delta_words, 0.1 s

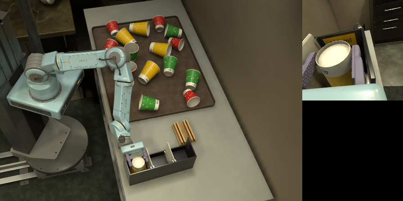R -12 1403 645, 31 1 -95, -95 0 -31, 64. Base. Camera 2335, 4 82 58, 100 -5 0

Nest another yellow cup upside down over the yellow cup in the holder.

R left 1 up 2 tipaway 0 B500500500
